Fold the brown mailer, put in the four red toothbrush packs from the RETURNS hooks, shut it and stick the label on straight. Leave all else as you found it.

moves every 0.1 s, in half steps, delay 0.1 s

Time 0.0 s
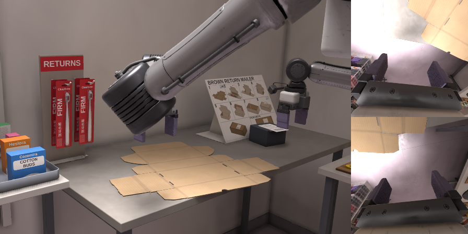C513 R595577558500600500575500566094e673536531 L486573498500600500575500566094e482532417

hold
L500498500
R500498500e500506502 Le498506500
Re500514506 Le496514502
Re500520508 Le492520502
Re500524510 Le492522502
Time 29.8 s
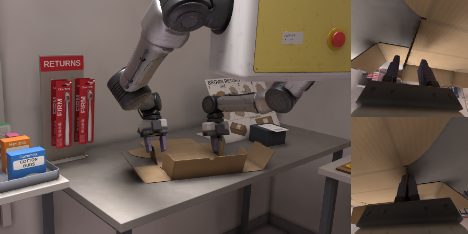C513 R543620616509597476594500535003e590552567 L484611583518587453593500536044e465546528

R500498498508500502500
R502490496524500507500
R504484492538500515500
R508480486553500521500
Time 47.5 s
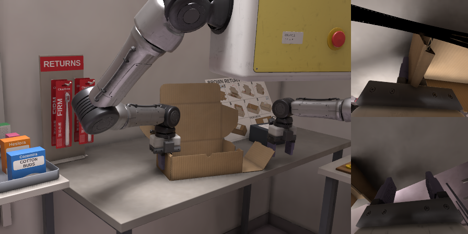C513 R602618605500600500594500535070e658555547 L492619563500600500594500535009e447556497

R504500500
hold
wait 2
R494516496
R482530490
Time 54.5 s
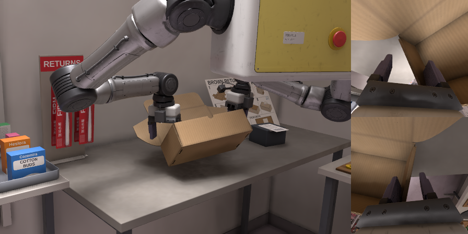C513 R555583585493600503569503572045e634557562 L492591557507600503594495466074e432541497

R502500502 L494504498500504502500
hold
L498502498
hold
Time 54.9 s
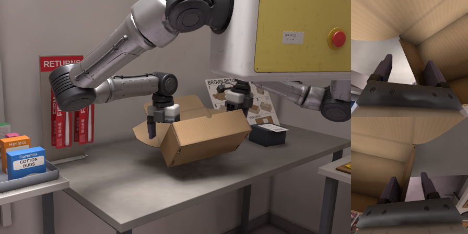C513 R554583585492600502568504573051e634557562 L491591557506600503593496465074e432541497

hold
R504502506502500504493 L496502504504502502500
R504506508506500506500 L492504510508504506500
R502512512512502510500 L490506518512506510500
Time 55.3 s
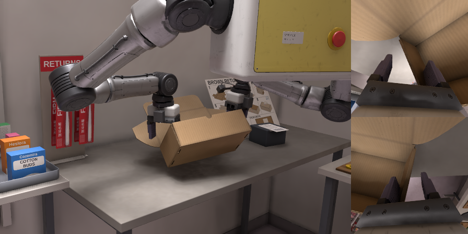C513 R554583585491600502568504573051e634557562 L491591557505600504593496464074e432541497

R502520516516502514500 L489508526516506514500
R504526520518502516500 L487514530520506516500
R504532520520504516500 L487518532522508517500
R503536522522504517500 L487520532522508517500
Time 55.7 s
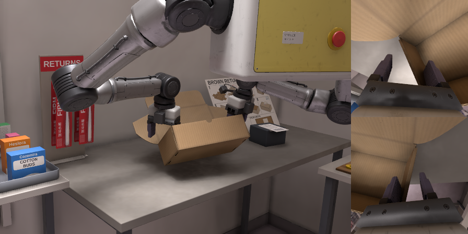C513 R553587588483598514570502572045e638558558 L490593563497599515592508462074e433542498

R502538520522504517500 L487520532524508517500
R502536518520504516500 L489520528522506515500
R502534516518504514500 L491518522518506514500
R502528514514502512500 L490514518514506512500
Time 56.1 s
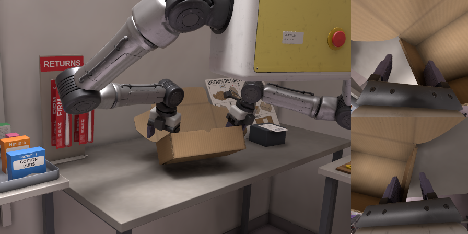C513 R553595591473591530573499569045e643561552 L488597570487594531589525462074e435544499

R504522510510500508500 L494514512512504510500
R510524496506500504500 L498520498
R514528482 L504528480
R515532474 L505532470500502502500e500508486
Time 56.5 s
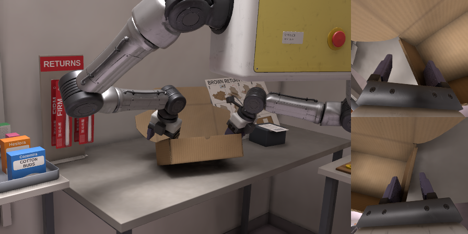C513 R553601592467587538574499567045e645563547 L488600572482590539587533462074e437546499

R513534472 L505536470
R513532476 L503534474
R511530478 L503532476
R510526484 L504526482
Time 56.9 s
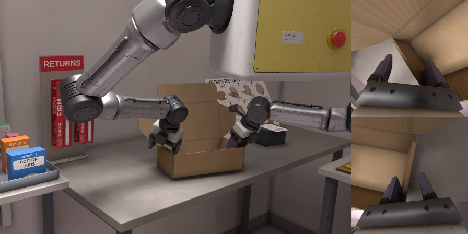C513 R555607587467587538574499567045e648565542 L490607566482590539586533462074e437548496

R506520490 L500522486
R506514494 L498514492
R506510496 L498508494
hold
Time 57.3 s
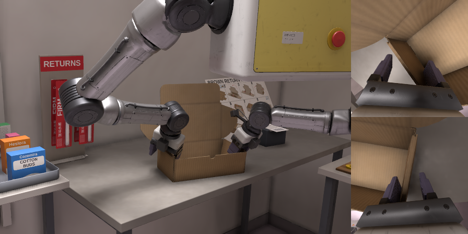C513 R556611584467587538574499567045e648565540 L491611564482590539586533462074e438550494

hold
hold
R502502498496502496507 L502502498496494498500
R498502498492506494500 L506500498494484494488
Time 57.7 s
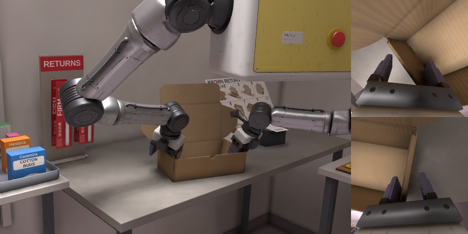C513 R556611584467587537574499567045e648565540 L491611563482590539586533462074e438550494

R494500502482512488500 L504500496488466488500
R494502504472520483494e459504527 L502504492482448480470
R494508506463526479500 L502510490475434473500
R496516506459528477478 L504516488473426469465e524520497
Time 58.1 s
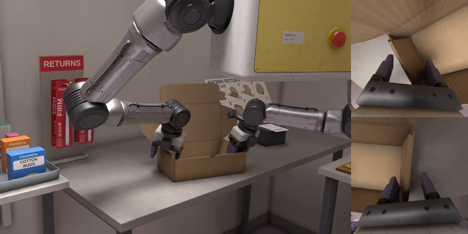C513 R555612584478593528580501560052e642567543 L492611562483595527596522482065e441553494

R496518504459528477500 L502522486473428471500e522520495
R496518504465526479500 L502522488477436475500
R498512502480516486500 L502516492486462484500
hold
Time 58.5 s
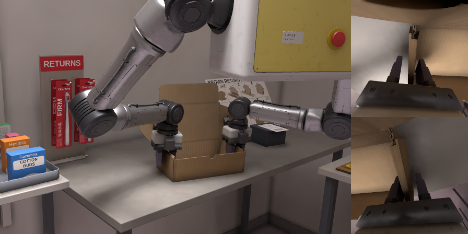C513 R554615585497600502591502542030e629568548 L492615560497600502595502531030e446558493

L502502498500498500500
hold
hold
hold
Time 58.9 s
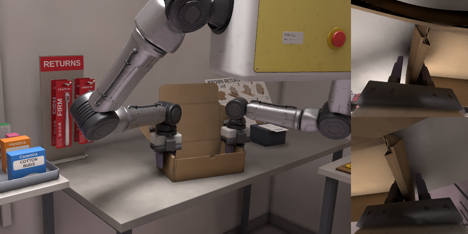C513 R554616585499600499592501540030e628568548 L493616559500600500593500537030e447558492

hold
hold
R500502502 L498500504
hold
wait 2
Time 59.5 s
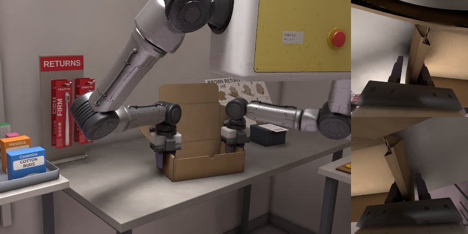C513 R554616585499600499592501540030e628568548 L492616560499600500593500537030e447558493

R496506508500500500483 L502504504498498500483
R494512512502500498479 L502508506498496498478
R496510510 L502508506500496498500
R498504504500500500500
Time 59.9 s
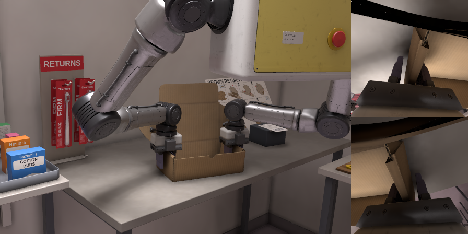C513 R554617587500600500592500540025e626568549 L493617561500600500592500539030e448559493

R502500500
hold
R502500502500500500497
R500502502
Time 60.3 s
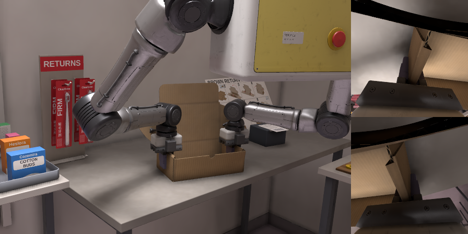C513 R554618587500600500592500540009e626568549 L493617561500600500592500540009e448559493

R500510502 L498510498
R500520502 L498520498
R502526500 L498526498
R502532500 L498528498
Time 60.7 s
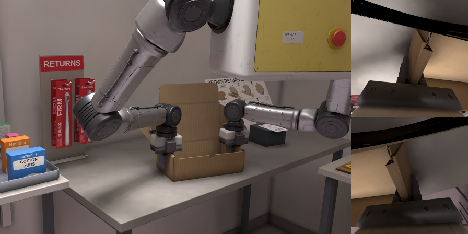C513 R554618587500600500592500540009e626568549 L493618561500600500592500540009e449559493

R502536500 L498530496
R502538500 L498532496
R502540500 L498534496
R502540498 L498536496
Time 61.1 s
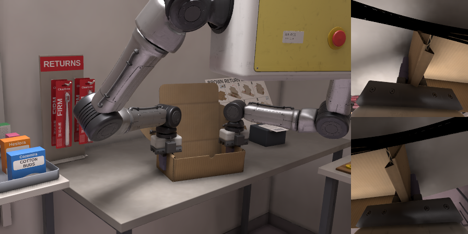C513 R553618587500600500592500540009e626568549 L493619561500600500592500540009e449559493

R502540498
hold
hold
hold
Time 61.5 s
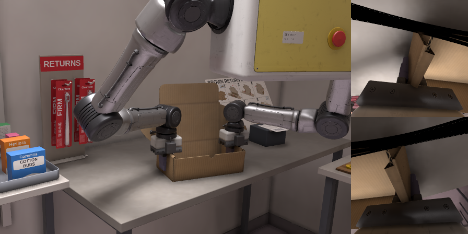C513 R553619587500600500592500540009e626568549 L493619561500600500592500540009e449559493

hold
L498534498
R502538498500500500504 L498534498500502500521
hold
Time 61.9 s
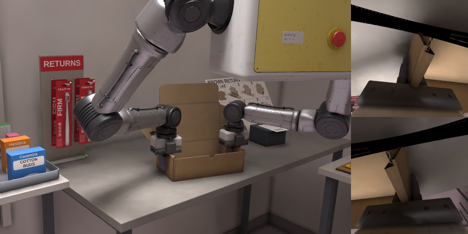C513 R553619587500600500592500540009e626568549 L493619561500600500592500540009e449559493

hold
hold
hold
hold
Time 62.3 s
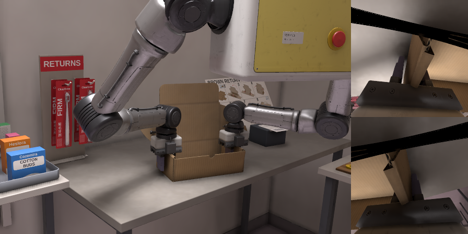C513 R553619587499600500592501540013e626568549 L493619561501600500592499540030e449560493

hold
hold
hold
hold
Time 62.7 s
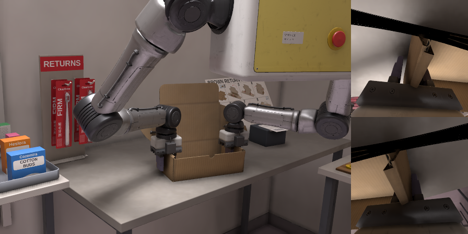C513 R553619587499600500592501540013e626568549 L493619561501600500592499539030e449559493

hold
hold
R504534500500502498494 L496532496498500504476
hold
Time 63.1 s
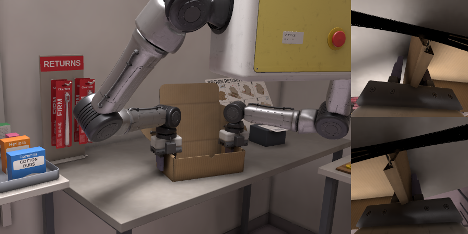C513 R553619587499600499592501540013e626568549 L493619561501600500592499539030e449559493

hold
hold
hold
hold
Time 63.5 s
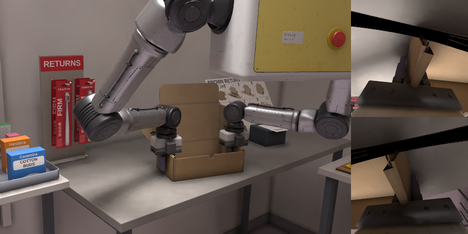C513 R553619587499600499592501540010e626568549 L493619561501600501592498539015e449559493

hold
R502534500502500498496
hold
L498534496498502502496
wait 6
R502526498 L498524496
R502516498 L498516496
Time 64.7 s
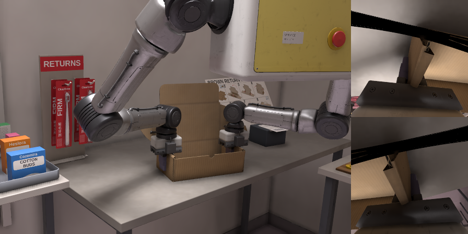C513 R553619587499600499592501540009e626568549 L493619561501600500592499540009e449559493

R502508500 L498508496
R502502498500500500519 L498502496500502500519
L498500498
R502502500
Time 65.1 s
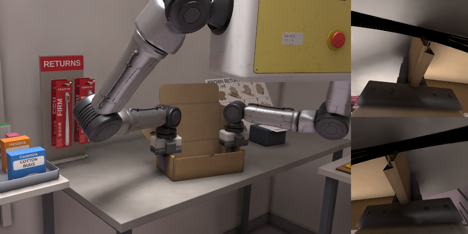C513 R553619587500600500592500540009e626569549 L493619561500600500592500540009e449560493

hold
hold
hold
hold
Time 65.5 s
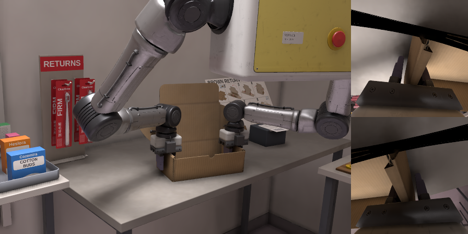C513 R553618587500600500592500540028e626568549 L493618561500600500592500539028e449559493

hold
R502454500 L500452498
R502400500500496502516 L496402496500508500540
R504374504502478504500 L484394488500542500540e448452507
R510376504502456506500 L471420473500578500540e436440502
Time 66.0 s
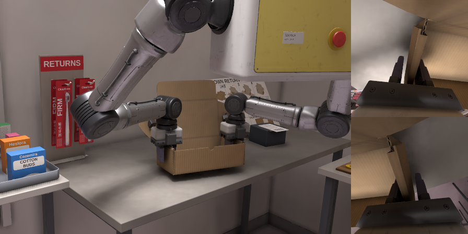C513 R554608587499600500591501541028e627567551 L493608560500600500593500537028e446557494

R520382504504428510500 L469448465498598500540
R528390507506408514500 L469474461498608502529
R531402527506398516500 L461490459498612508500
R502504502500504500500 L498502500500496500500
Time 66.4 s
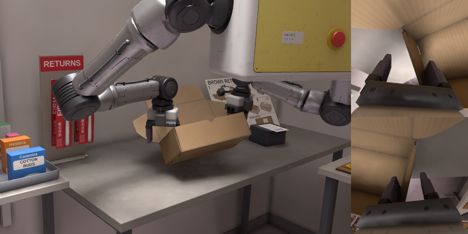C513 R554584585491600501562505578050e634558560 L491593556505600503596496473080e434546494

R502510496496508500500 L494510498498492502500
hold
R506500498494498504506
hold
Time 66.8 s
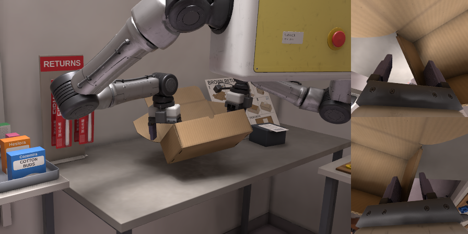C513 R553583585492600502559503581045e633558561 L493592556508600503595493471075e434546494

hold
hold
hold
hold
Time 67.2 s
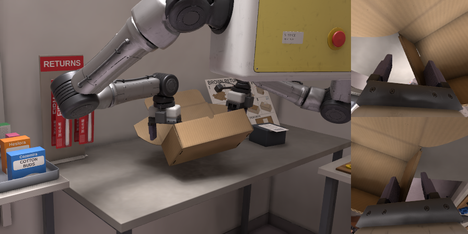C513 R554583585491600501558505581051e633558561 L492592556507600503595495469075e434546494

R500504506504498504493 L494502504504502504500
R498508508508500508500 L490504512508502508500
R496520514514502512500 L486510520514504514500
R494532520518502518500 L485516528520504518500
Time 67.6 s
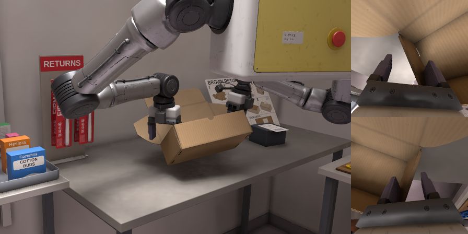C513 R553584586488599504558504581051e634558560 L492592557504600506595498468075e434545495

R495542524523502521500 L481522532525506521500
R495548524525502521500 L481526532525506521500
R495550522522502519500 L483528530523506521500
R496546520518500518500 L485526526520504518500
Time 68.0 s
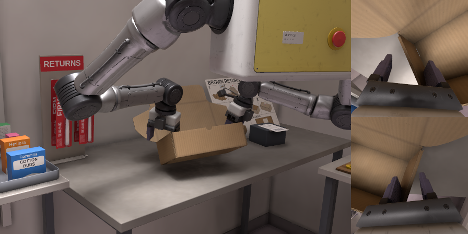C513 R551593591473594522560499580044e639561554 L488597565490597524593518467075e436547496

R498536516514500514500 L488522520516504514500
R500530512512500510500 L490520512512504512500
R504528498508500506500 L496524498508502508500
R510530484 L502528484
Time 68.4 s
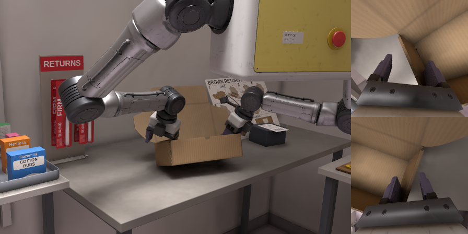C513 R550601593465588531561497579044e642564548 L487601569482592534590530468075e438549496

R513532478 L505532474
R513534478 L505534474
R511534478 L505538476
R512534480 L504536480e504508490
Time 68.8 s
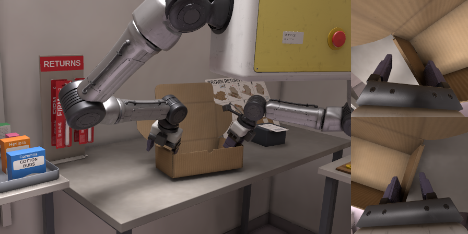C513 R552608589464588532562497579044e644565544 L489608564481592535590530469075e439551492

R508522488 L502524486
hold
L498506494
hold
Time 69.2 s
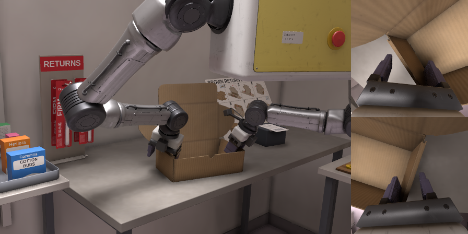C513 R553611587464588532562497579044e645566541 L489611562482592535590530469075e440553491

hold
hold
R504504498496502496513 L502504496496494498500
R504504498492508492508 L506502496492484494487
R502504500484520488500 L508502496488468488500
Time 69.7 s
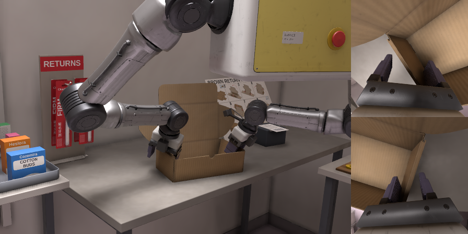C513 R553611587466589530563497578044e645566542 L490612562482593533592528471074e440553491

R500504502476530483500 L506502496484450482470
R500512502467536477492 L506508492479436476500
R500518502463540475476 L506516488477430473460
R502522502465542475500 L508520490477430473500e526522495
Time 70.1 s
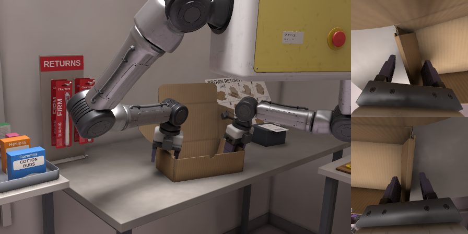C513 R553613587485597517579501561040e636568544 L491613560487598514599512507057e445557492

R500522502469536477500 L506520492479438476500e522518495
R500514500482522486500 L504514496488462484500e514512496
R500504500494508494500
hold
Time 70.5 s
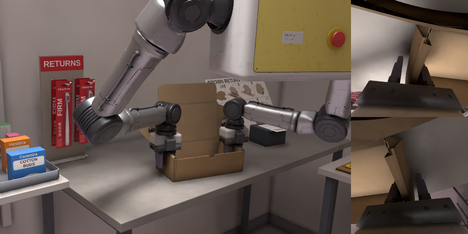C513 R553616587500600500590500543030e624570546 L492616559499600499591501541030e450561490

hold
hold
R500502508506498488500 L498500500494500514500
R502502514513498474497 L496500502489498528497
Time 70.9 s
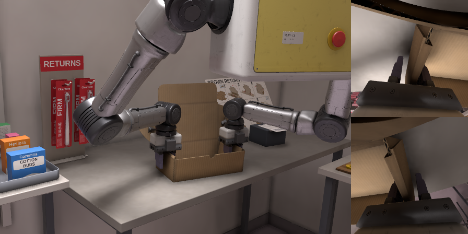C513 R554616587502600501590498543030e624570546 L492616559498600499591502542030e450561490

R502502514515500470500 L494502504487498532500
R504502508513500472500 L494504502489500528500
R502504502510500484497 L496504498492500518500
R502506500504500494500 L498504498
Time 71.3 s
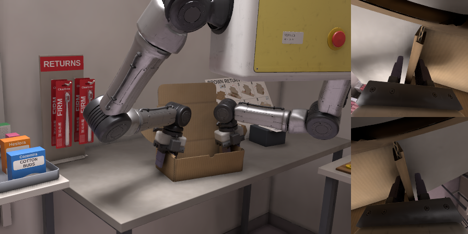C513 R554617589522597511587476542024e618569549 L491617559478597490588524541029e454561497

R504506500500500498497 L498504498498500502497
R502506500 L498506498
R502510500500500500497 L498510498500500500497
R504514500 L498514498
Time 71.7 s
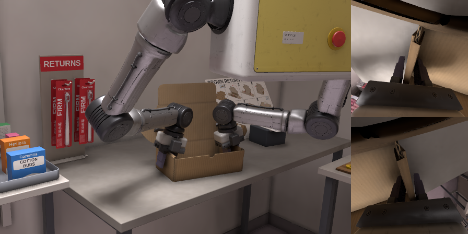C513 R554617589523597511587475542023e617569549 L491617559476596489587526541025e455561499

R504520500 L496518496500500500497
R506524500 L496520496
R506526500 L494524494
R508530500 L494528494
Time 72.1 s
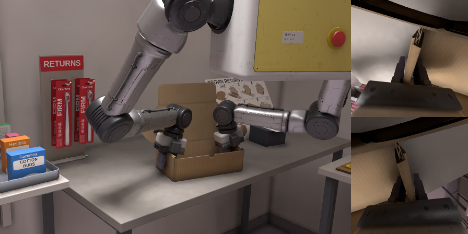C513 R554618590521597511587476542022e618569549 L491618560478597490587524542022e455562498

R508534500 L494532494
R508536500 L494534494
R508536500 L494534494
hold
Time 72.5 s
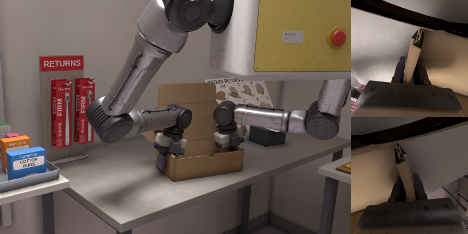C513 R554619590521597511587476542021e618569549 L491619560478597490587524542022e456562498

hold
hold
hold
hold
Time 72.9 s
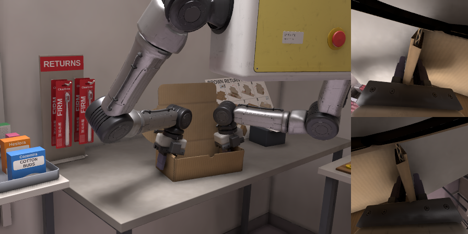C513 R554619590521597511587476542021e618569549 L491619560478597490587524542022e456562498

hold
hold
hold
hold
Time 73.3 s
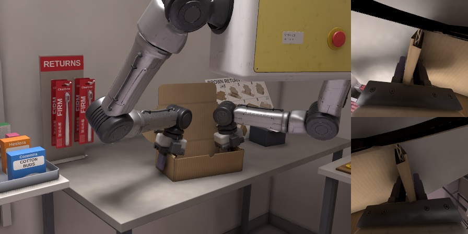C513 R554619590521597511587476542021e618569549 L491619560478597490587524542022e456562498

hold
hold
hold
hold
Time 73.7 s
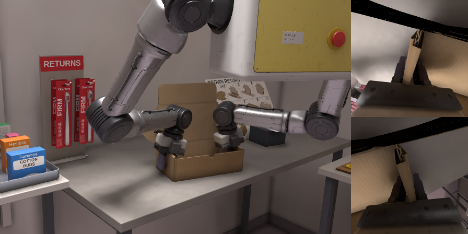C513 R554619590521597511587476542022e618569549 L491619560478597490587525542022e456562498

hold
hold
hold
hold
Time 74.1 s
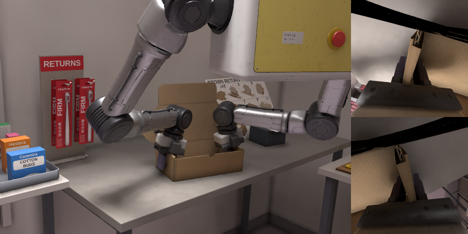C513 R554619590521597511587476542022e618569549 L491619560477597490587525542022e456562498

hold
hold
hold
hold
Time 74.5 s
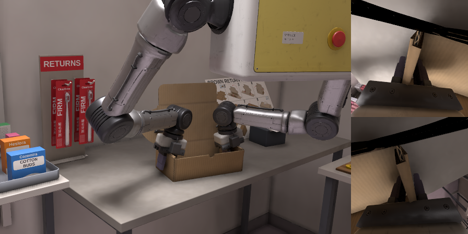C513 R554619590521597512587476542022e617569549 L491619560477597490587525542022e456562498

hold
hold
hold
hold
